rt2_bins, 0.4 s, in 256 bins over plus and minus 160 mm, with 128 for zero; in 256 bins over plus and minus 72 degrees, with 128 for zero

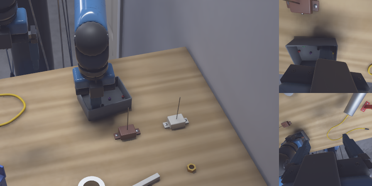R 611 -8 242, 0 0 -100, 0 -100 0, 94. L 555 174 24, -2 3 -100, 3 -100 -3, 0. Camera 1355 82 905, -67 17 -72, 20 98 5

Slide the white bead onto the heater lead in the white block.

0 128 128 128 128 128 128 0 127 134 129 131 131 100 255
